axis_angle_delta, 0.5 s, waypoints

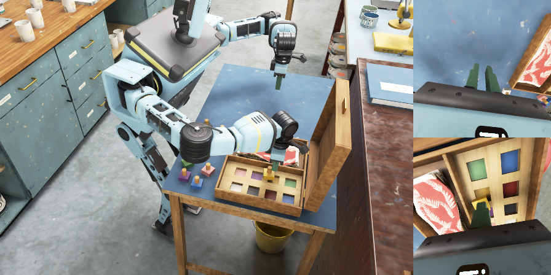R 569 -103 85, -1 0 -100, 26 -96 0, 0. L 415 277 177, 0 0 -100, 26 -97 0, 16. Base. Camera 782 -949 996, -38 63 -67, 86 51 0

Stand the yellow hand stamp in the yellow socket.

right position: -0.6 0.1 0.1; rotation: -0.10 -0.06 0.99 2.5; gripper: 3.4
left position: 0.0 0.0 0.0
base: 0.0 0.0 0.0
